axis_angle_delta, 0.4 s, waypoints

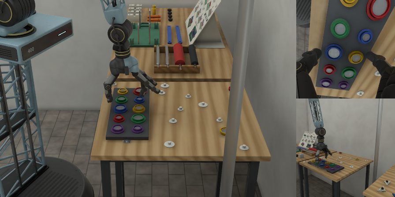R 521 88 74, 5 4 -100, 76 64 6, 110, tips 0 -72 176, 30 125 157, 0 62 178, -30 122 159. Camera 1299 -1281 934, -39 78 -49, 90 44 0

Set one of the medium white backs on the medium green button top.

position: 1.0 2.8 -0.2; rotation: -0.01 0.01 1.00 5.2; gripper: 8.1; thumb: 0.0 1.3 0.0; index: 0.0 -0.1 0.0; middle: 0.0 -1.9 -0.5; ring: 0.0 0.3 -0.3
